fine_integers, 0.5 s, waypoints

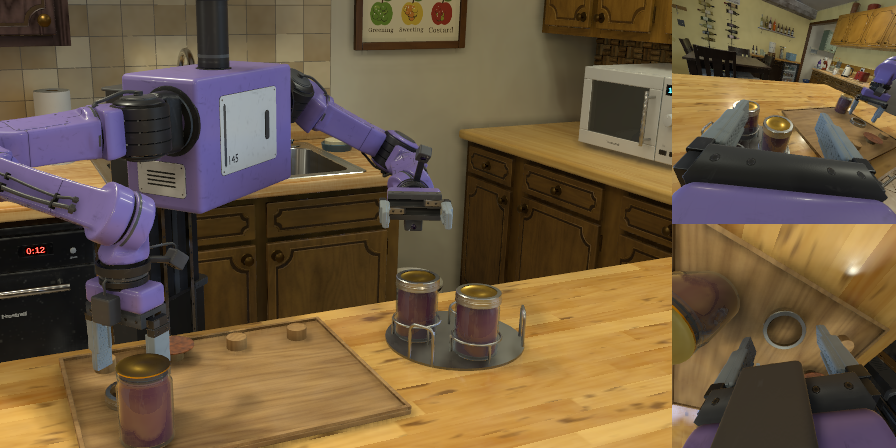R 284 -550 977, 0 0 -100, -100 4 0, 88. L 509 -78 1096, 41 -91 0, -91 -41 0, 94. Camera 969 -1311 1471, -43 86 -28, 89 45 1
28412,-55025,97671,21787,-22612,3,8837,50895,-7836,109579,15183,-9777,15102,9395

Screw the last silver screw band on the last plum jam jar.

28326,-55039,94193,21912,-22485,-10,8837,50810,-7754,109637,15146,-9786,15107,9400
